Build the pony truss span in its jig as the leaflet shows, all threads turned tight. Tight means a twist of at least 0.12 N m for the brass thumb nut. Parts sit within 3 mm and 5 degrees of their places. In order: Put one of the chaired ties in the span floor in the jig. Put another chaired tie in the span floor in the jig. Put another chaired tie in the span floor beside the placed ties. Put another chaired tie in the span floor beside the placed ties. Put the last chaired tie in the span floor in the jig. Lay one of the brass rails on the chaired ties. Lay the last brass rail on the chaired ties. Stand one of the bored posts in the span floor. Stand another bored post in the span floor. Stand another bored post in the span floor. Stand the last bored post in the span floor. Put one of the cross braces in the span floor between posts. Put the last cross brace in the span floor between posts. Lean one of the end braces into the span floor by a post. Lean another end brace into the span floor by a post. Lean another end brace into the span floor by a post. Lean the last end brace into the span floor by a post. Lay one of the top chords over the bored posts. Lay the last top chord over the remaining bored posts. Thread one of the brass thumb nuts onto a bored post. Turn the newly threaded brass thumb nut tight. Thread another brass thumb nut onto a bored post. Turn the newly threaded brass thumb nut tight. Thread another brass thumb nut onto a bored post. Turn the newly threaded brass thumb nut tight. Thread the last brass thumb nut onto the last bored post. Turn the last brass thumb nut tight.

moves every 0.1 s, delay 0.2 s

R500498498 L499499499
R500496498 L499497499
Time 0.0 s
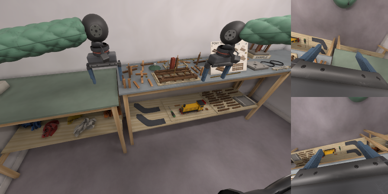C540 R589583382500600500403500477110e674505290 L454576365500600500403500477110e343535309 E487540

R499492499e495489507 L499492498e503496503
R499485499e495482507 L499485498e503489503
R499479498e496477507 L499479498e503484503
R500474497e496475506 L499475498e503480504
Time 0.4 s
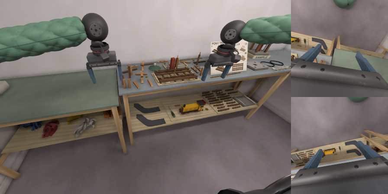C540 R589582382500600500403500477110e674505289 L454575365500600500403500477110e343535308 E487540

R500471498e496473506 L500472498e503479504
R500473499e495473507 L500474499e503479504
R499474499e495473507 L499475499e503479503
R499478498e495475507 L499478499e503481503
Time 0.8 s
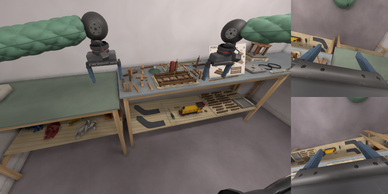C540 R589581382500600500403500477110e674505289 L454574365500600500403500477110e343535309 E487540

R499479498e496476507 L499479499e503483503
R500479498e496476507 L499479498e503483504
R500477498e496475507 L499477498e503481503
R499476498e495473507 L499476498e503480503
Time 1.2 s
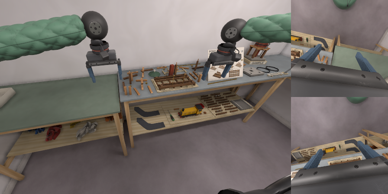C540 R589581381500600500403500477110e674505289 L454574365500600500403500477110e343535308 E487540

R499477498e495474507 L500479498e503482504
R500478498e495475507 L499479499e503483504
R500478498e496476507 L499478499e503482504
R499476498e496474507 L499476499e503480503
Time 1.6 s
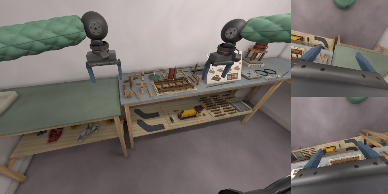C540 R589581381500600500403500477110e674505289 L454574365500600500403500477110e343535308 E487540

R499478498e495474508 L499479498e503481503
R499483498e495477509 L499484498e502485504
R500490498e496484509 L499491498e504492503
hold
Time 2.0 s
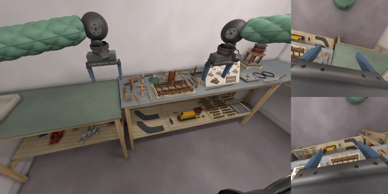C540 R589582381500600500403500477110e674505289 L454575365500600500403500477110e342535308 E487540

hold
hold
R499497498
hold
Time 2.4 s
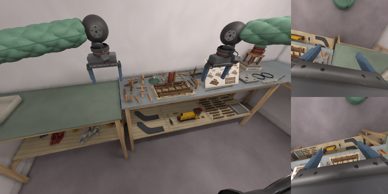C540 R589583381500600500403500477110e674506289 L454576365500600500403500477110e342536308 E487540

hold
hold
R501498497
R502498497500501500500
R503498497
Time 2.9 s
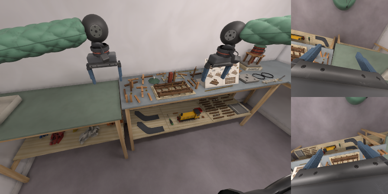C540 R589583381500600500403500477110e674506289 L454576365500600500403500477110e342536308 E487540

R503498496500501500500
R504498495500502500500
R505498494500502501500
R506498494500502501500e500500499
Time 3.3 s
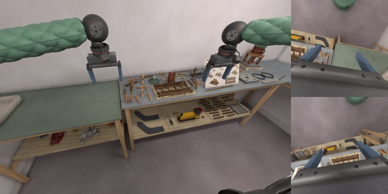C540 R591583380500600500402500479110e675508287 L454576365500600500403500477110e342536308 E487540

R506498494500503501500
R506498493500503500500
R506499493500502500500
R507500493500503501500
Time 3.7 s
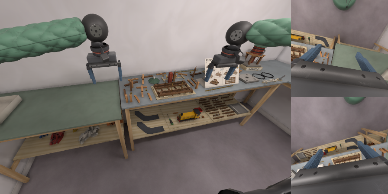C540 R593582379498600500402498483110e678510284 L454576365500600500403500477110e342536308 E487540

R507500492500503502500
R507500492500503501500
R506500491499503501500e502503498
R506500491499503501500
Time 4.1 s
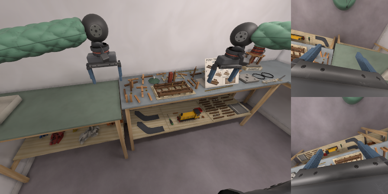C540 R596583376496600500401496487110e681516280 L454576365500600500403500477110e342536308 E487540

R505501491499503502500
R504502491499503502500e504513499
R504502491499503502500e505515499
R503503491500503501500e504517501
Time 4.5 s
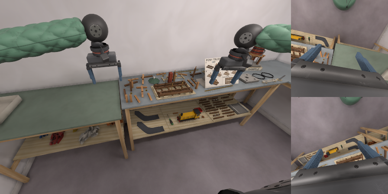C540 R598585374493600498401493491110e683520277 L454576365500600500403500477110e342536308 E487540

R502503491500503502500e504519501
R500504491499502502500e504522503
R498503491499502502500e504526505
R496504491499502502500e505529505
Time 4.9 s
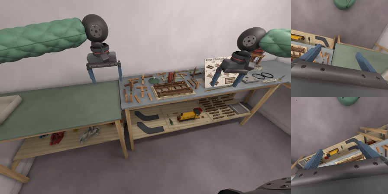C540 R599587371490600498401490495110e685526274 L454576365500600500403500477110e342536308 E487540

R496504492499502502500e505533506
R495504493499501502500e503535510
R492504494499500502500e504539511
R490503494499500502500e502540514
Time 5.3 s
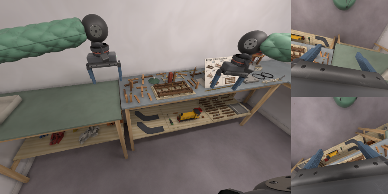C540 R597589369487599497401487498110e687534274 L454576365500600500403500477110e342536308 E487540

R489503494499501502500e501538514
R488503495499500502500e499537517
R486502495e498536519
R485501496499499501500e497533520
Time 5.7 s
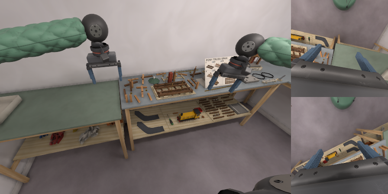C540 R593591367484599495401484499110e688544276 L454576365500600500403500477110e342536308 E487540

R485501496499499501500e496532520
R484501497e495531520
R483500497500499501500e494529522
R482499497500498501500e493526524
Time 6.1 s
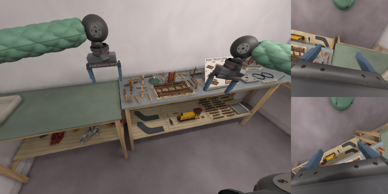C540 R587592366483598494402483498110e687553282 L454576365500600500403500477110e342536308 E487540

R481498496500497500500e492524525
R481497497e490523526
R481496498500498499500e491519525
R481496498500497499500e491515525
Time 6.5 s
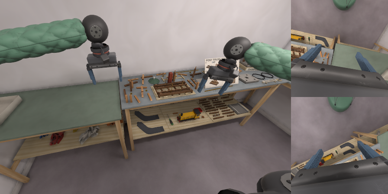C540 R580592365483598493402483495110e684560289 L454576365500600500403500477110e342536308 E487540

R481495498500497499500e490512525
R481495497501497499500e488511525
R481494497501497499500e490508523
R482494497501498499500e489507523
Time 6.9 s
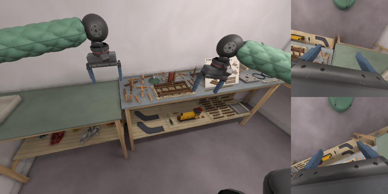C540 R572591365485599493402484490110e681564297 L454576365500600500403500477110e342536308 E487540

R482493497501498498500e488508525
R483493498501497498500e486502525
R484493497501497497500e489503523
R485493497501498498500e487500522
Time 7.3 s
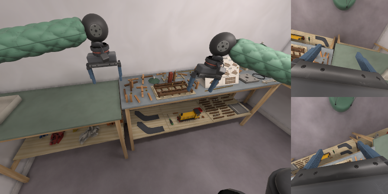C540 R565589365487599494402487487110e677565305 L454576365500600500403500477110e342536308 E487540

R486493497501498498500e489501520
R487492497502498498500e487499520
R487493497502498497500e488498520
R488493497501498497500e487497520
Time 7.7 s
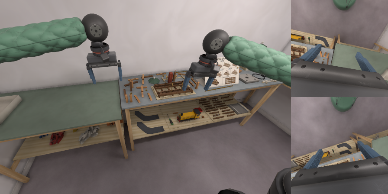C540 R559586364491599495402490483110e673563312 L454576365500600500403500477110e343535308 E487540

R489493497501498498500e489498517
R490493497502498498500e490497515
R491493497502498498500e489497515
R492493498501499498500e490495514
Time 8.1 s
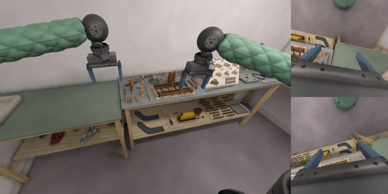C540 R555584363495600497402494480110e670561318 L455576365500600500403500477110e343535308 E487540

R492495498501499498500e491496513
R493495498501499498500e492498512
R494495497501499499500e494498509
R495495497501499499500e493499509
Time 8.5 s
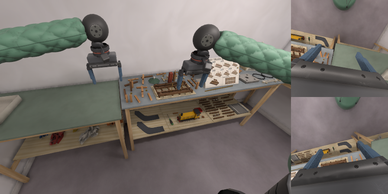C540 R552583363498600498402498478110e667560322 L455576365500600500403500477110e343536308 E487540

R496495498501499499500e494498508
R496497498
R497497498501500499500
hold
